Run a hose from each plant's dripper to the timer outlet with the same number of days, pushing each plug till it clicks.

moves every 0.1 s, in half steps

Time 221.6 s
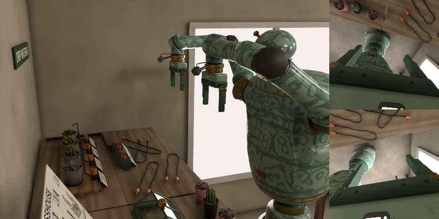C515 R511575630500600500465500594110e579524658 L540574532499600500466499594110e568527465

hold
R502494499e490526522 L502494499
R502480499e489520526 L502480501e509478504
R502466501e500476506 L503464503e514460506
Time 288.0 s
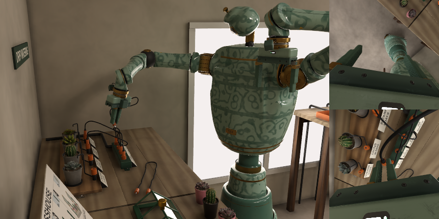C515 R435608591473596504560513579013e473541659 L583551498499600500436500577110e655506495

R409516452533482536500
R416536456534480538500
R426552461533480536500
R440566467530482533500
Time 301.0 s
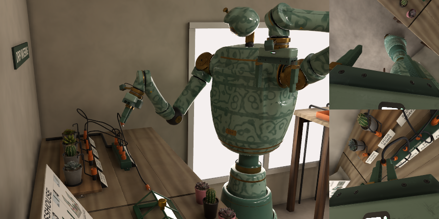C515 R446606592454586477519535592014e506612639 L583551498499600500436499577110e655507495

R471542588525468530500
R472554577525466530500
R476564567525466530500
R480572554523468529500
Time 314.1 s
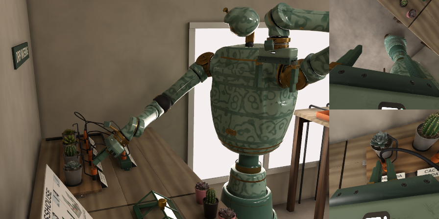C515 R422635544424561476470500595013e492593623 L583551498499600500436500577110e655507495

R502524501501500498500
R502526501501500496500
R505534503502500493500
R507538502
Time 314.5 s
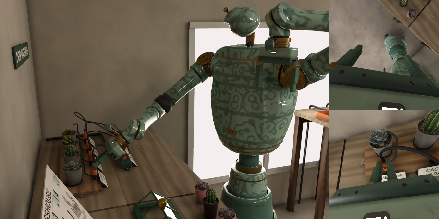C515 R422638544424560476470500595013e493593622 L584551499499600500436500577110e655507495

R505538503504500491500
R505534503
hold
hold
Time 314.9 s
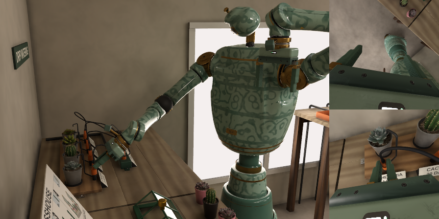C515 R422639544424560476470500595013e493593621 L584551499499600500436500577110e655507495

R504524501502498493500e498498501
R502516501503498495500e494496502
R502506499501500498500
R500498500500500500500
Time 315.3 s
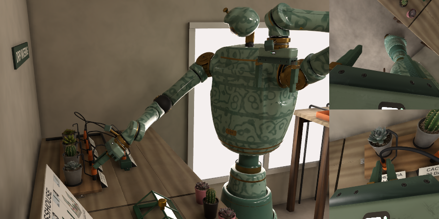C515 R422639544424560476470500595013e492593622 L583551498499600500436500577110e655507495

R500496500
hold
hold
R500496500500500500519
hold
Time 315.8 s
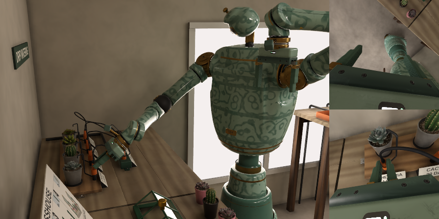C515 R422639544424561476470500595013e492593622 L583551498499600500436500577110e655507496

hold
hold
R504498501
R509494504
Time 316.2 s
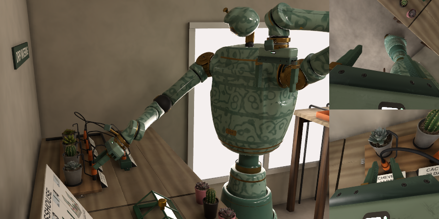C515 R423638544424561476470500595032e492593623 L583551498499600500436500577110e655507496

R517484508
R526470511
R539456514498500501503
R553446518
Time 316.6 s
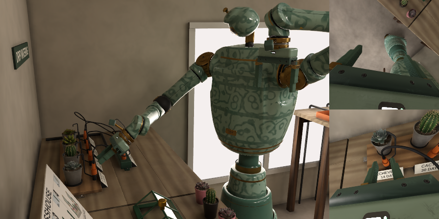C515 R428632546424560475469500595035e492595628 L583551498499600500436500577110e655507496

R562442521500502500506e501516531
R570446525e506518527
R576452526500500500507
R577456528
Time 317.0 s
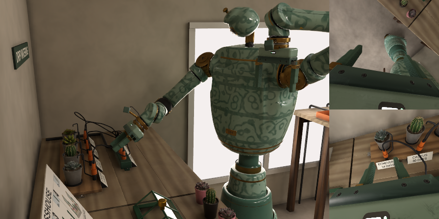C515 R444620550424560475469501595048e493600634 L583551498499600500436500577110e655507496

R579460527502502499508
R581460527e532530501
R581460527500502500507
R581460527
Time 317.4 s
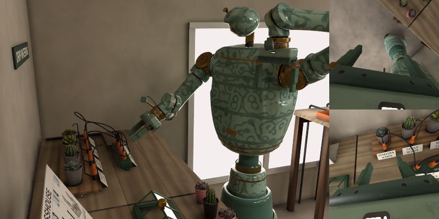C515 R459612555424560476469500595063e500607635 L583551498499600500436500577110e655507496

R576464526500500500505
R565468523
R551476517e540522480
R532484511e527512484
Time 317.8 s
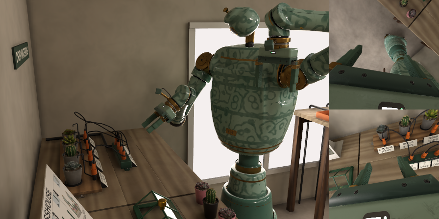C515 R475604561424560475469500595068e510613632 L583551498499600500436500577110e655507496

R518492505
R507498502
hold
hold
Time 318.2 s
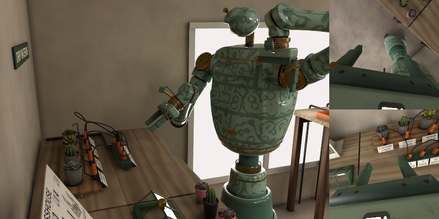C515 R477603561424560475469500595068e513614631 L583551498499600500436500577110e655507496

hold
hold
hold
hold
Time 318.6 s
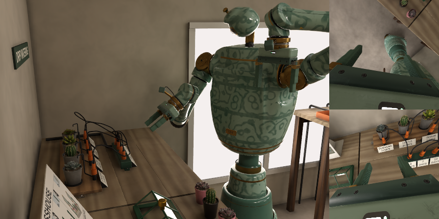C515 R477603561424560476469500595068e513614631 L583551498499600500436500577110e655507496

hold
hold
hold
hold
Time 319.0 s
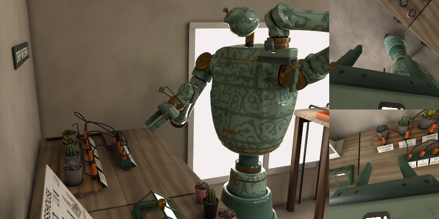C515 R477603561424560476469500595068e513614631 L583551498499600500436500577110e655507496

done
